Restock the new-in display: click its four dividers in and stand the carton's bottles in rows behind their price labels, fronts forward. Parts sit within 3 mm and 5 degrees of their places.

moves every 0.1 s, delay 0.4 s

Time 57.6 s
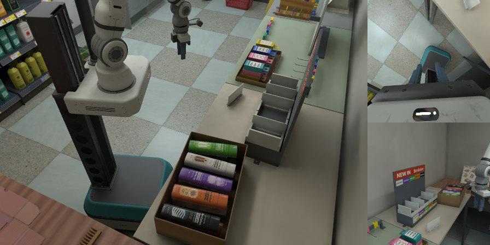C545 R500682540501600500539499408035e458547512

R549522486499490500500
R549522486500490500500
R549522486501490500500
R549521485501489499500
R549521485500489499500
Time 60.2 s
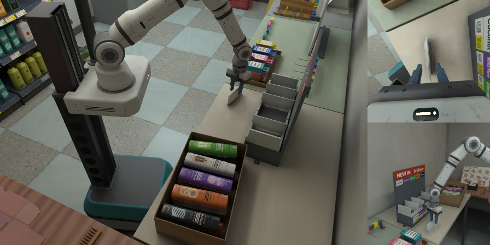C545 R564723522500600500577500436035e511589511

R500505500
R500502500
hold
R499501500500500500484
hold
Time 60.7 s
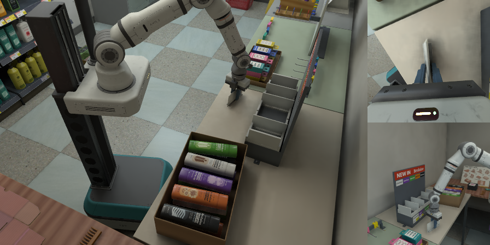C545 R564731522500600500577500436016e514595511

hold
hold
hold
hold
R500497500
R501493499500501500500
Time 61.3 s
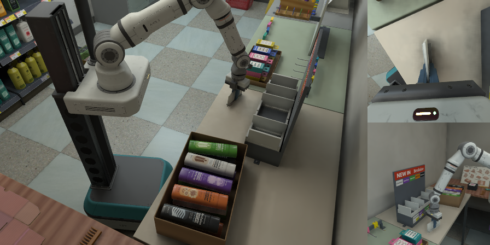C545 R564731522500600500577500436004e514595511

R503484495500503500500
R504476490500506500500
R507467484501510500500
R509463478501513500500
R511461473500516500500
R511463470500518500500
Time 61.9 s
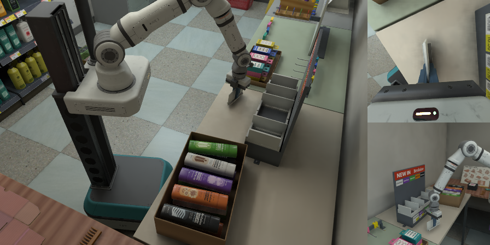C545 R565726520500600500574500433004e512591510

R511464469500519500500
R511465469500520500500
R511466470500520500500
R511467471500519500500
R512470473499519501500
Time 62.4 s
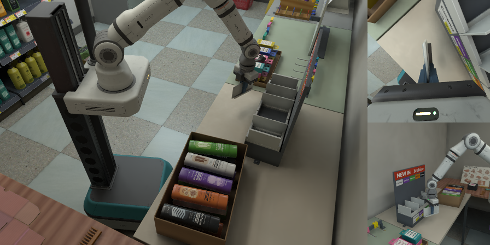C545 R570707507501600501552501415004e507580500

R514473474499519501500
R516478475499520501500
R518483475499520500500
R519491474499519500500
R520498474499519500500
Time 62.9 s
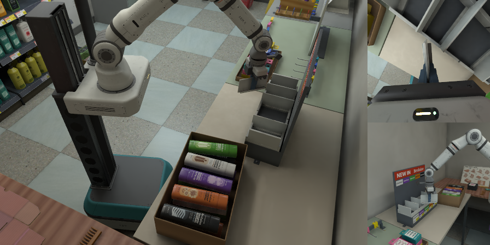C545 R577691492500600500520500402004e503575492

R519505471499519500500
R518511469500519500500
R515516467500518499500
R513520469500516499500
R509520474500513499500
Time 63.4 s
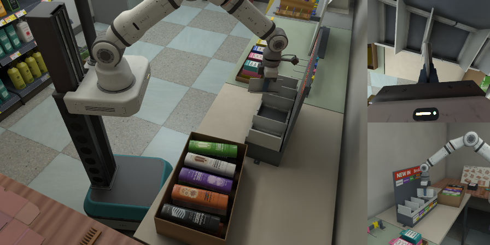C545 R586687479500600499485499401004e507580485

R505519481500510500500
R502514489500506500500
R501510495
R501505498
hold
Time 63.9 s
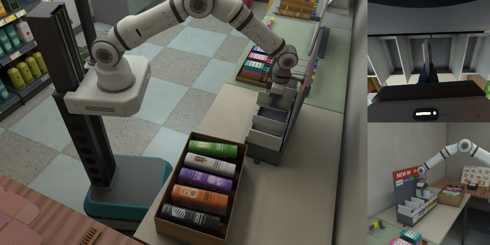C545 R592697464500600500460500409004e513591478

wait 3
R499500500
R499501500
R500503500
R500505500
R500508500
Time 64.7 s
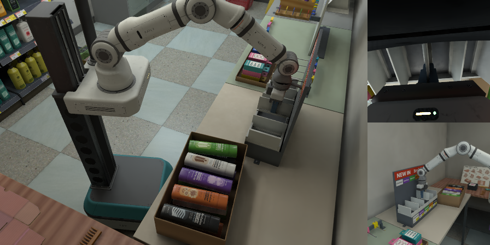C545 R593700463500600499458500409004e514593477

R500511500501500499500
R500513500
R500515500500500500500
R500516500
R500517500
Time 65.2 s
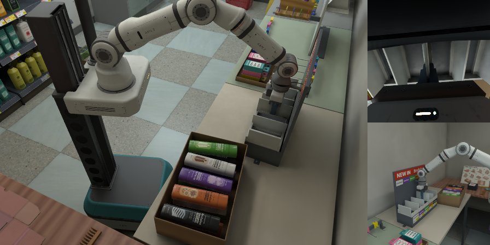C545 R593703463501600500458500409004e515595476

R500516500
R499518500
R499521500
R499523500
hold
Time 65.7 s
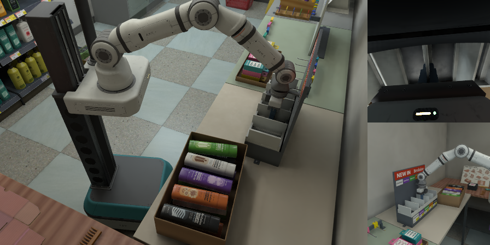C545 R593709463501600499458500409004e517599476

hold
R499516500
R499508500
R499503500
R499498500
R499497500
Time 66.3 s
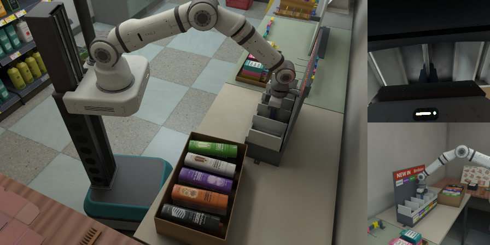C545 R593709463501600499458500409004e517599476

hold
hold
R499497500501500500510
hold
hold
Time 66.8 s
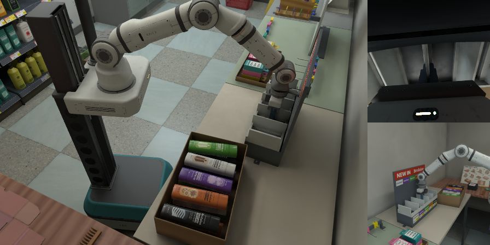C545 R593709463501600499458500409004e517598476

hold
R499500500500500500500
hold
R500497501500500500522
R500492500
R500483500
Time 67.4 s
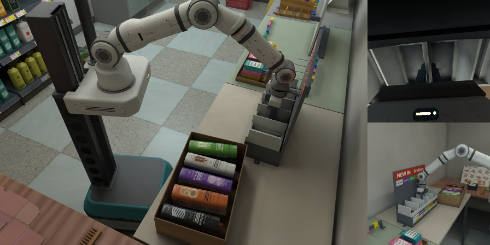C545 R593708463501600500458500409014e517597476

R500473500
R499467499
R496465495
R489470488500499502500
R482478481501498503500
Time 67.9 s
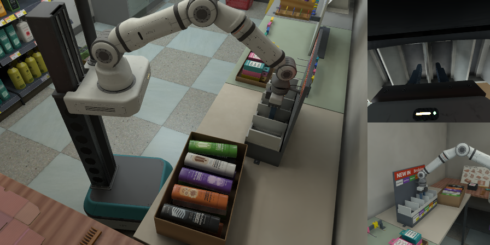C545 R593702463501600500458500409036e515594476

R473488473501498504500
R465495465501498504500
R460499461501497505527
R457501460502497505500
R456502461502497505500
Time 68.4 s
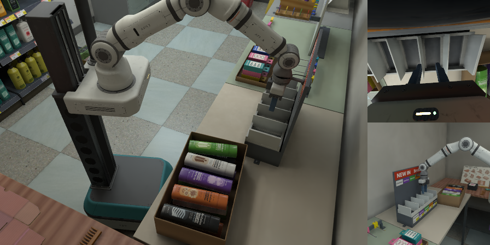C545 R586689455497600501460500409036e509584473

R455502461502497504500
R454502462502497503500
R455502462501498502500
R455503462501498502500
R455503462501498502500
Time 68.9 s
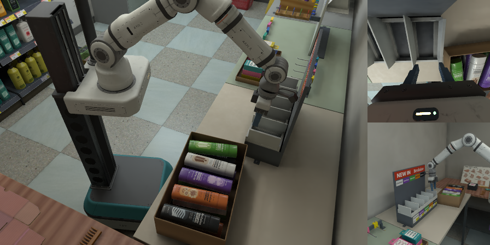C545 R564689435490599503464499407061e500577462

R455505462501498502500
R456506462500499502500
R459508466500499502500
R465511471
R473512479500499501500
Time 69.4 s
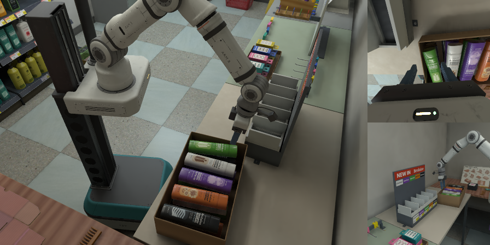C545 R541691415486599505468501405063e490573451

R483512487
R491509493
hold
R499501499
hold
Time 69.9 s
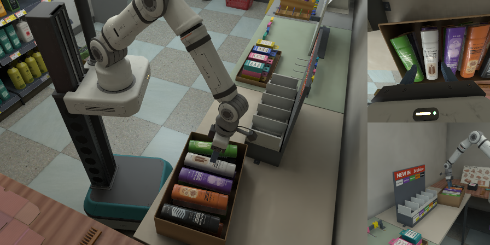C545 R525696402484599506469501405063e484573442

hold
R500502500
R500505501
R499510501
R499515501
R499519501499501500500
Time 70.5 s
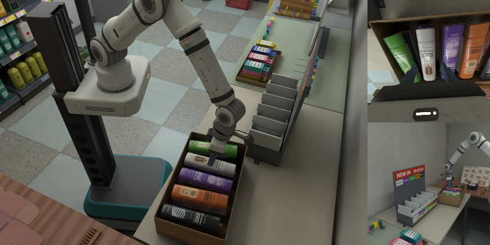C545 R524698401484599505469500405063e484574441

R499520501
R499519501
R499518500
R500515500
R500513500
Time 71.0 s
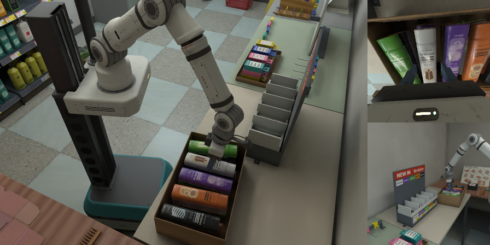C545 R524706402484599505469500405063e487578439

R500508500
R500505500500500500482
R500503500
hold
hold
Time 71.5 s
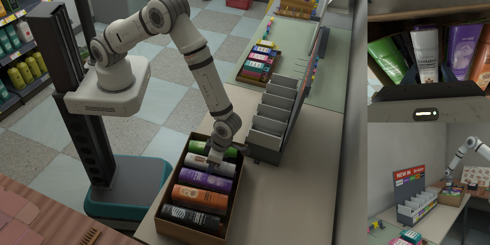C545 R524713402484599505469500405063e489583437

hold
hold
R500497500
R500493500500500500494
R501484500
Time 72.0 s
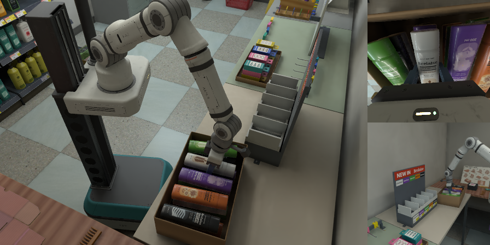C545 R524714402484599505469500405049e490583437

R502476500
R506467503500500498500
R511463508499500496500
R518466518498500493500
R524472527498500490500
R530481535497500486500
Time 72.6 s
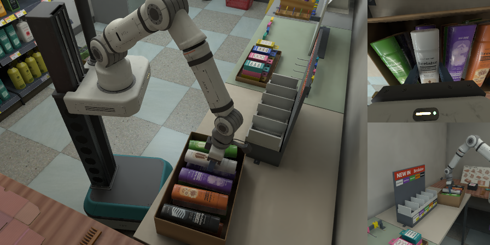C545 R525705402485599505468500405049e487578440

R534487540496501484500
R536491545496501483500
R536493546496501484500
R535495547496501484500
R534495547496501484500
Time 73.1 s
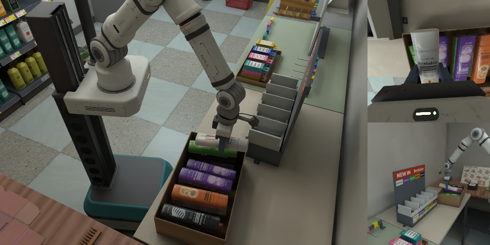C545 R538693416505600500468501405049e483566453

R534495548496501483500
R533495548495501484500
R531495548495502484500
R531494549494502484500
R530494549494502483500
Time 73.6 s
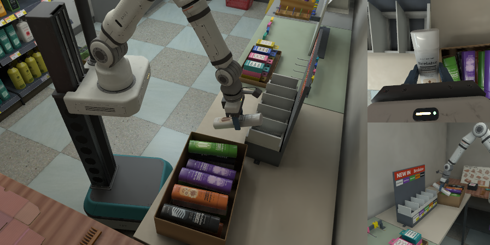C545 R556690441533594492467504406049e484561467

R529493550493502483500
R528492550493502483500
R526492549492502483500
R525491548492502482500
R524491548492502482500
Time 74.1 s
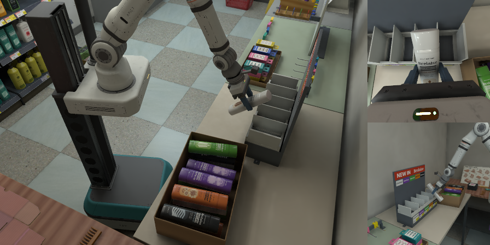C545 R571687466558579481465504406049e489562483

R522490547491502482500
R520490546491502483500
R519490545491502483500
R518490543491502483500
R516491538492502484500
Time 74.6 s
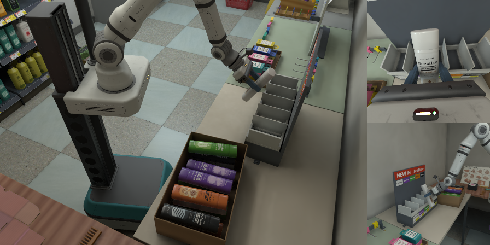C545 R584683491578554469462502407049e497569503

R514491532493502485500
R511493524495501489500
R508495516497501492500
R504497508
R502498503499500498500
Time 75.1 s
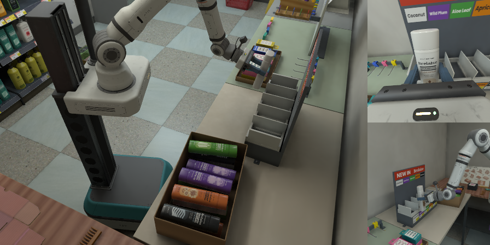C545 R593679512588525460459500409049e502581521

hold
hold
hold
R505499497
R511500494
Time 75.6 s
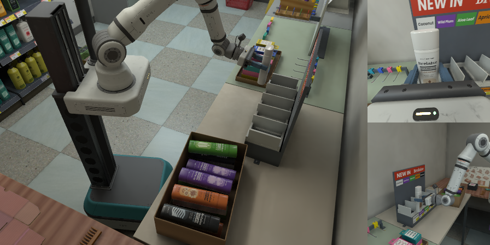C545 R595677516589517458458500409049e504585524

R522501489
R530501486
R535501483
R534503483499500500500
R531505485
R527508487
